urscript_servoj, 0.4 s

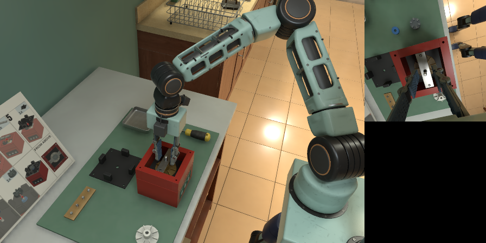R joints 55 53 79 114 -58 67 -41, 464 7 158, 0 0 -100, -100 0 0, 36. Torso joints 431. Base. Camera 223 575 855, 24 -70 -67, -93 -36 5
servoj([0.9668, 0.9242, 1.3775, 1.9927, -1.0152, 1.1713, -0.7240])
rq_move(188)
set_torso([0.431])
set_base([0.000, 0.000, 0.0000])

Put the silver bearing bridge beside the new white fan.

servoj([0.9628, 0.9298, 1.3621, 2.0018, -1.0291, 1.1543, -0.7163])
